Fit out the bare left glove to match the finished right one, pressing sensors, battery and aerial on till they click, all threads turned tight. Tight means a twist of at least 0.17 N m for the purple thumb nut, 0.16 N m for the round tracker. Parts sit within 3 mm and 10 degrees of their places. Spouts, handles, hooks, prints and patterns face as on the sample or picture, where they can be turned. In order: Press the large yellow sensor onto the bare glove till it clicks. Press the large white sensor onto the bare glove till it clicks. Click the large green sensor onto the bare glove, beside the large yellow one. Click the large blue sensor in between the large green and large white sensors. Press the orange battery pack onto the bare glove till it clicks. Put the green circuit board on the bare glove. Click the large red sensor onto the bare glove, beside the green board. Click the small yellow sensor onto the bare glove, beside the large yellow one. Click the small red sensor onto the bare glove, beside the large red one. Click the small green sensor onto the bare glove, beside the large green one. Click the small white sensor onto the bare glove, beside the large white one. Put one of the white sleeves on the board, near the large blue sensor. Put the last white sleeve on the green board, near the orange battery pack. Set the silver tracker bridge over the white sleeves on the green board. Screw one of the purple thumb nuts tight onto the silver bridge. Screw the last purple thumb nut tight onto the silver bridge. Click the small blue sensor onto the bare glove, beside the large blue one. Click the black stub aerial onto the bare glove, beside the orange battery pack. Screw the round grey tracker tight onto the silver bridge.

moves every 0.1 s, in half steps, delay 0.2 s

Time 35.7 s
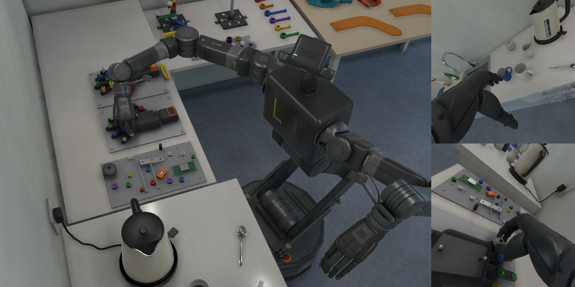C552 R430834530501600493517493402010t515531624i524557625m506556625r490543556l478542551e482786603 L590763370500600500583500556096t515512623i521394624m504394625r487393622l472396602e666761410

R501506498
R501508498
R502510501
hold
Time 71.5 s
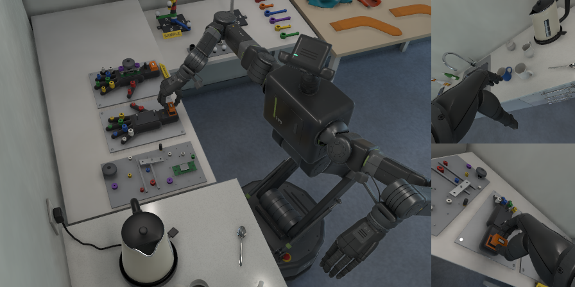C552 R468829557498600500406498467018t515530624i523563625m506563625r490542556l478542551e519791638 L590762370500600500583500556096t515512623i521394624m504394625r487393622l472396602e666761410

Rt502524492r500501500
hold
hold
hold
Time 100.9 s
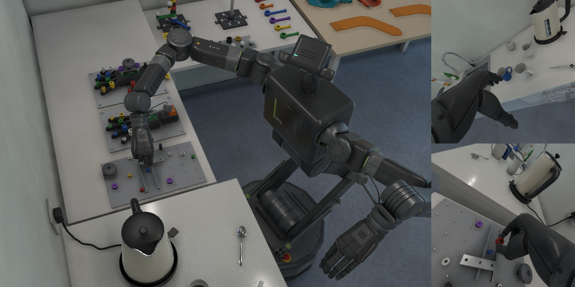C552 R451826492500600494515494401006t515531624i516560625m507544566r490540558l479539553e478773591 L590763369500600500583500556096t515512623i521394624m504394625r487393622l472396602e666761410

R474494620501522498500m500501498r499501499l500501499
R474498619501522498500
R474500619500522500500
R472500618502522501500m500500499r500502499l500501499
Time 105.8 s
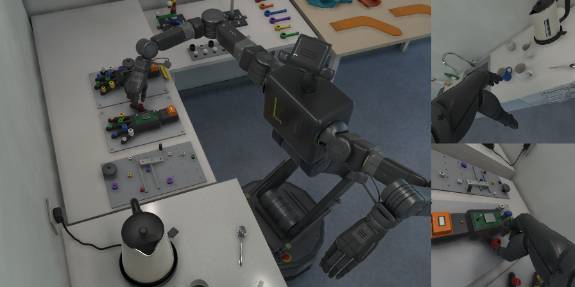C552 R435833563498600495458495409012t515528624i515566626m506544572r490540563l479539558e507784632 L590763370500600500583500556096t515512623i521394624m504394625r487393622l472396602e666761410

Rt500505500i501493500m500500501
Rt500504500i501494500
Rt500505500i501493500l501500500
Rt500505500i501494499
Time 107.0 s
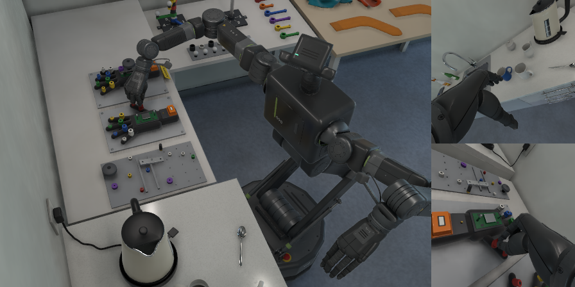C552 R435833563497600494458493410000t514539625i517550625m506544572r490540564l479539557e507784632 L591763370500600500583500556096t515512623i521394624m504394625r487393622l472396602e666761410

Ri502489496m500500497r500500497l500500498
R499550504m500500497r500500497l500500498
hold
R491504501500500500500m500500497r500501497l500501498 L489498500
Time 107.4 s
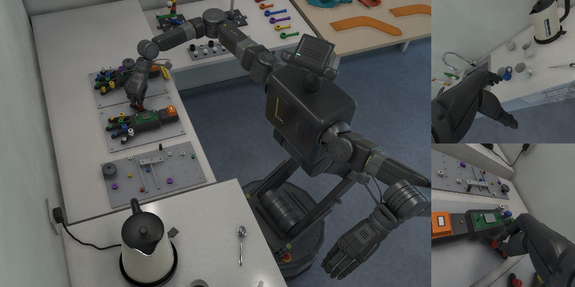C552 R435834563496600494457493410000t514538624i517549625m506544568r490540560l479539554e507784631 L591763370500600500583500556096t515512623i521394624m504394625r487393622l472396602e665760410

hold
Rm500500497l500501498
Rm500501498r500501499l500501499
Rl500501499
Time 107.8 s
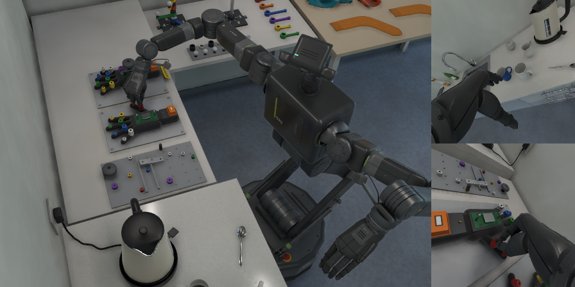C552 R434833563497600494457494410000t516537625i517547624m506544565r490541557l478540552e507784631 L590763370500600500583500556096t515512623i521394624m504394625r487393622l472396602e665761410

Rm500501499r499501499
R498504499r499501499
R500502500t501514496r500501499
R500500500i502493497
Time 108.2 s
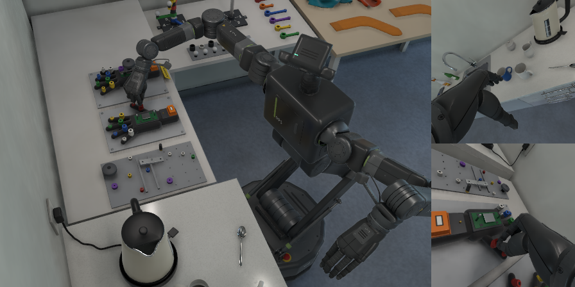C552 R435833563496600494458493410000t515537625i517547624m506545563r490542556l478541551e507784631 L590763370500600500583500556096t515512623i521394624m504394625r487393622l472396602e666761410

Rt500505498i501500500r500501499l500501500
Rm500499502r500500501l501500501
Rt500504498i499500500m500499503r500499503l501499502
Rm500499503r500499503l501499503
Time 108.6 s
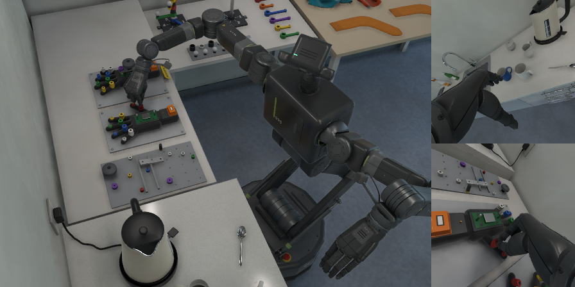C552 R435833563496600494458493410000t515538624i518548625m506545563r490543556l478542551e508784632 L590763370500600500583500556096t515512623i521394624m504394625r487393622l472396602e666761410

Ri500500499m500500503r500499503l500499502
Rl500499502
hold
hold
R502500501501500496500
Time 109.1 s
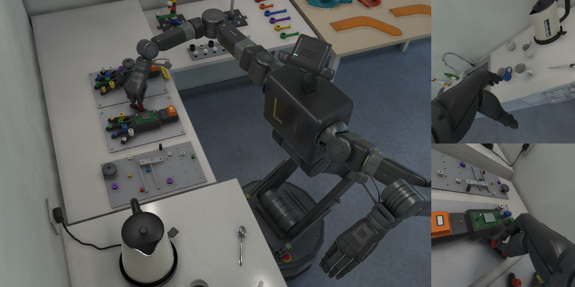C552 R435833563496600494458493410000t515537624i518548625m506544567r490541560l478540555e508784632 L590763370500600500583500556096t515512623i521394624m504394625r487393622l472396602e666761410

Ri500501500
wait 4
R500500500
hold
Rt500504499i500502500
R500500500i500502500
Ri500502500
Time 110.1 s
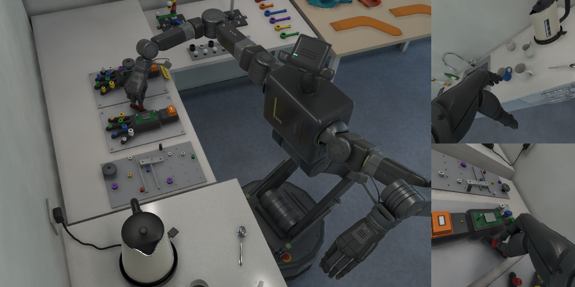C552 R435833564498600495457494410000t514537624i518548625m506544568r490541560l478540555e508784632 L590763370500600500583500556096t515512623i521394624m504394625r487393622l472396602e666761410

Rt500504498i500502500
Ri500502500
Rt500502499i500504501m500499501r500500501
Rt500495500i499511502m500499503r500500502l501500502
Rt500488500i498520501m500500505l501499504
Rt500487500i498523502m500500505r500500502l500499504
Ri498516498r500500502l500500502
Rt501497501i499506499m500500502r500500502l500500501
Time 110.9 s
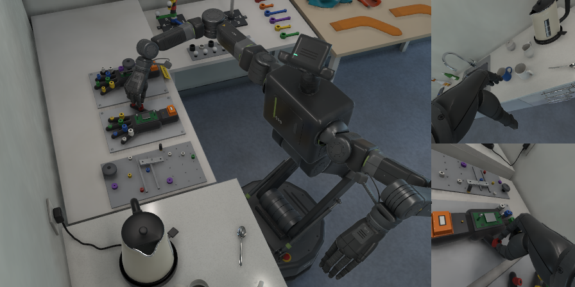C552 R435833564498600495457494410012t514527624i517565627m506544573r490541563l479539558e508784632 L590763370500600500583500556096t515512623i521394624m504394625r487393622l472396602e666761410

Ri499500499r500500502
Rt501501500i499499500
Rr500499501
Rt500501500r500499501
hold
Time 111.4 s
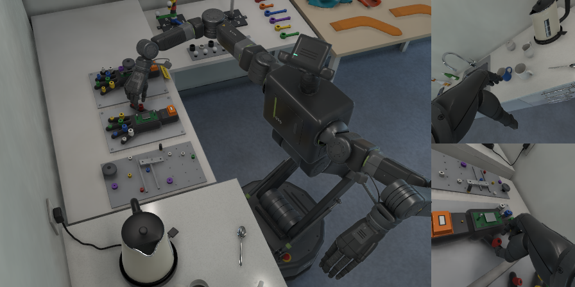C552 R435834564498600495457494410017t515525624i515571626m506543574r490540566l479539559e508784632 L590763370500600500583500556096t515512623i521394624m504394625r487393622l472396602e666761410

Rt500501500
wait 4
R500502500
R501506498
R501512498
R501516498
R500514500501498498500
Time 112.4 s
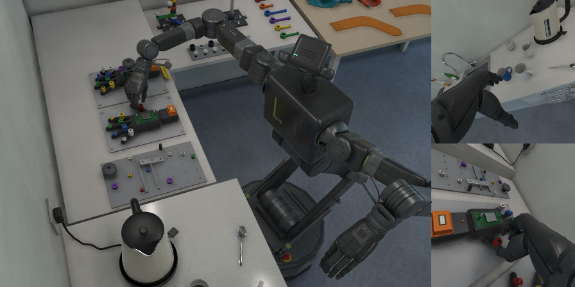C552 R435835564498600495457494410016t515526624i515571626m506543574r490540566l479539559e508784632 L590763370500600500583500556096t515512623i521394624m504394625r487393622l472396602e666761410

hold
hold
R501500498
hold
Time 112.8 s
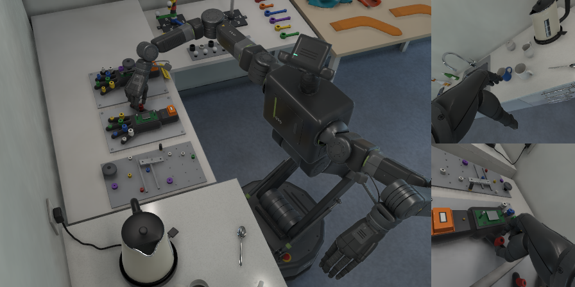C552 R436837564499600495458495409016t515526624i515571626m506543574r490540566l479539559e508784632 L590763370500600500583500556096t515512623i521394624m504394625r487393622l472396602e666761410

Rt500502500i500499500
Rt500504500i500497500
hold
Rt500503500i500497500
Rt500503500i500497500
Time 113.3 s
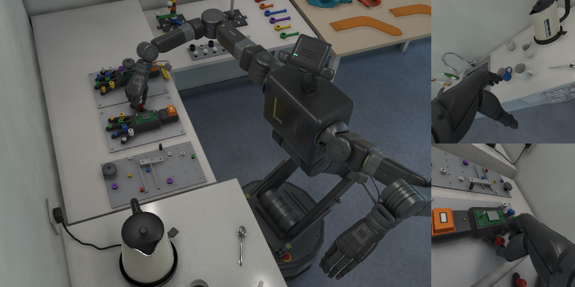C552 R436837563499600495458495409013t515528624i515569626m506543574r490540566l479539559e508784632 L590763370500600500583500556096t515512623i521394624m504394625r487393622l472396602e666761410

Rt500503500i500497500
Rt500503500i500497500
Rt500498500i500497500
Ri500496500
hold
Ri500496500
Rt500503499i500498499
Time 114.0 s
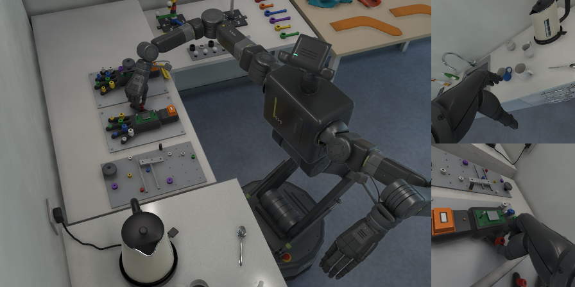C552 R436837563499600495458495409009t515529624i515562626m506544574r490540566l479539559e508784632 L590763370500600500583500556096t515512623i521394624m504394625r487393622l472396602e666761410

Rt501508499i501495498m500500498r500500498l500500499
Rt501511497i502490496m500500497r500500497l501500497
Rt501510497m500500497
R500496500i501489496m500500497r500500497l501501497
R500492500i501489497m500500497r500500497
Rm500500497l500500498
